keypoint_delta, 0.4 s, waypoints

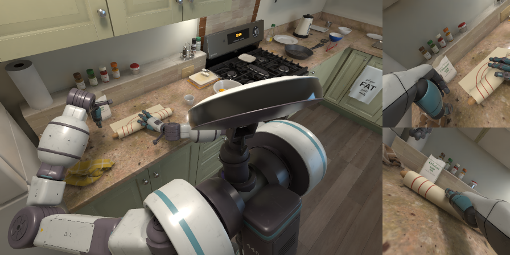R -205 899 858, -27 90 33, -57 -43 71, 33, tips 72 129 90, 37 175 123, 6 190 125. L -437 716 740, 0 100 1, 44 1 -90, 28, tips 21 -34 154, 30 -82 155, 6 -82 154. Base. Camera 1796, 3 71 71, 100 -4 0

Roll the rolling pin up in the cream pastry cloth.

R487503516507503496501500503t499499504i500502497m500500500 L500501501501500496497500504t500501500i500500500m500500500 B500500500
